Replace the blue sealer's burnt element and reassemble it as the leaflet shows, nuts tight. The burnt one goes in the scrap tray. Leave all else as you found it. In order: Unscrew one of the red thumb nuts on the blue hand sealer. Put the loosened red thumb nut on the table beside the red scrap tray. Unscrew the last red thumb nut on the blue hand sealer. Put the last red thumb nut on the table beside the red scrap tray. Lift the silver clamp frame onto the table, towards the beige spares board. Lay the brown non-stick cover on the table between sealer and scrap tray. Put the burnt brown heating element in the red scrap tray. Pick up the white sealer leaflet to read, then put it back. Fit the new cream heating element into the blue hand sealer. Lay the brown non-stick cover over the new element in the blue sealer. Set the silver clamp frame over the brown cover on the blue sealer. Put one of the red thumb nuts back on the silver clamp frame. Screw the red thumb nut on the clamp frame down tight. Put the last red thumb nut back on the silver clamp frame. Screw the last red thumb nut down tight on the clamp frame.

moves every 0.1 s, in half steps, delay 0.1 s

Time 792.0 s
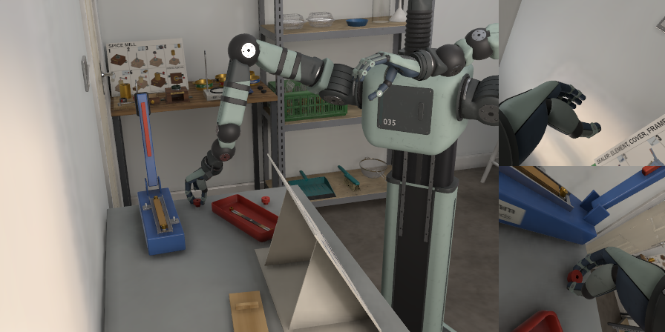C522 R451682641499600499413499549019t512521605i520553606m505553605r492534552e493571640 L557576548427564477561577521049t512492604i517430605m504430605r489429602e676551549

Rt501510498r500500498
Rr500500498
R502496501t502511498r500500498
R502494501i499494498r500501498
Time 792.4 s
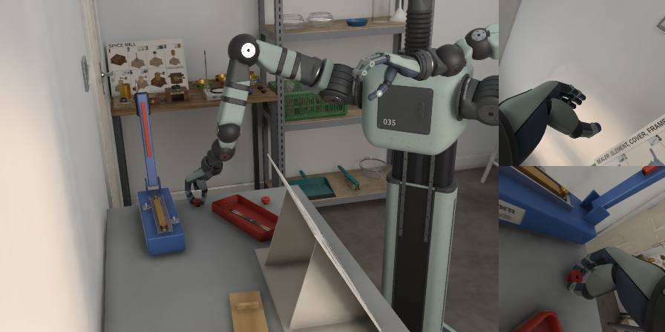C522 R451683641499600499413499549019t512521605i520553606m505553605r492534550e493571640 L557576548427564477561577521049t512492604i517430605m504430605r489429602e676551549

R502492501
R502488501t501511497i499493498
R502486501r500501499
R502484500
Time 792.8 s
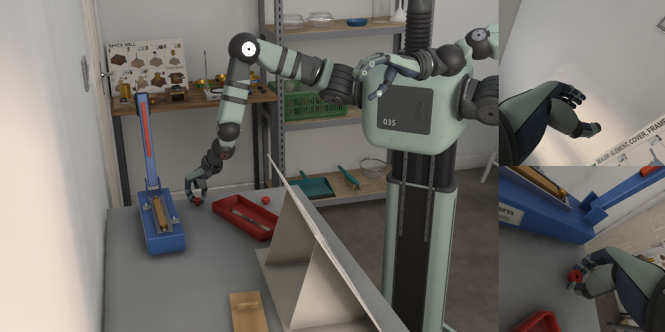C522 R451681641499600500413499549019t513521605i520553606m505553605r492535548e494570641 L557576548427564477561577521049t512492604i517430605m504430605r489429602e676551549

R502482500t501511497
R502480500
R502484500t501512497r500501500
R502490501m500495498
